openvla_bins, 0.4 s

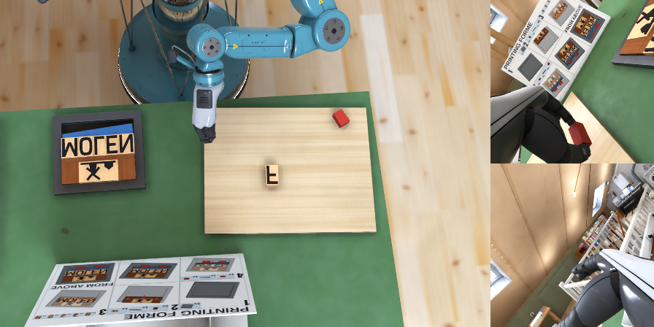R -387 -250 1058, 43 87 -25, -90 40 -19, 96, tips 15 -12 123, 21 106 124, 4 106 125. L -79 -77 1489, 15 40 90, 11 -91 39, 18, tips 15 -23 124, 15 -69 125, 7 -44 67. Base. Camera 1492, 6 -29 -96

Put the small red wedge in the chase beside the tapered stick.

128 128 128 128 128 128 255 128 128 128 128 128 128 128 128 128 71 116 116 99 156 196 8 128 128 128 128 128 128 128 128 127 128 128 128
